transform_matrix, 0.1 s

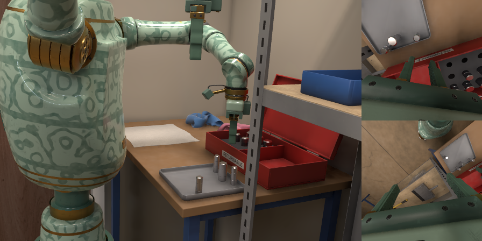R 327 -250 389, 0 0 -100, 0 100 0, 110. L 460 98 110, 0 1 -100, 13 99 1, 34. Base. Camera 311 -1039 449, -1 97 -25, 100 2 5
right matrix: -1.000 0.000 -0.001 0.327 0.000 1.000 0.000 -0.250 0.001 0.000 -1.000 0.389; gripper: 0.110
left matrix: -0.992 0.128 0.004 0.460 0.128 0.992 0.006 0.098 -0.003 0.007 -1.000 0.110; gripper: 0.034
base: 0.000 0.000 0.000

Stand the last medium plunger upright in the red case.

left matrix: -0.978 0.207 -0.001 0.443 0.207 0.978 0.005 0.056 0.002 0.005 -1.000 0.110
